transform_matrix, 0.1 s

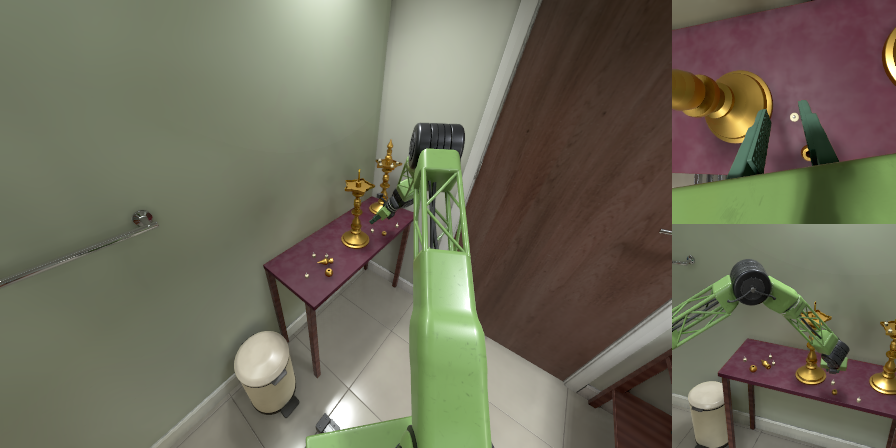R 1032 -169 780, 39 46 -80, 76 -65 -1, 37. Base. Head -9 35. Camera 27 181 1504, 81 -12 -58, -15 -99 0
matrix: 0.526 0.756 0.389 1.032 0.598 -0.654 0.464 -0.169 0.605 -0.011 -0.796 0.780; gripper: 0.037
base: 0.000 0.000 0.000
head: -0.150 0.619

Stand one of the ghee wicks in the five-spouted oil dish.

matrix: 0.528 0.752 0.394 1.040 0.601 -0.659 0.453 -0.169 0.601 -0.002 -0.799 0.757
head: -0.148 0.620
